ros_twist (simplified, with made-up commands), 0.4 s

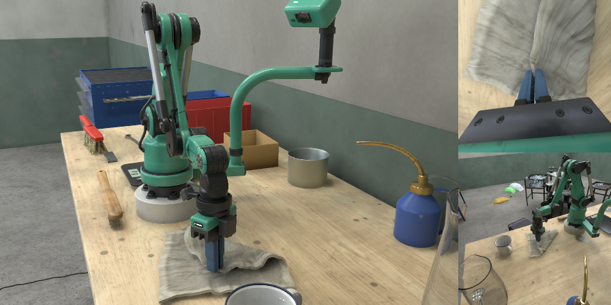R 263 77 21, 0 0 -100, -73 68 0, 3. Camera 881 23 410, -94 12 -30, 13 99 -1

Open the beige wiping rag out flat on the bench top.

twist: {linear: {x: -0.005, y: 0.003, z: 0.023}, angular: {x: 0.00, y: 0.00, z: 0.00}}
gripper: {position: 0.005}
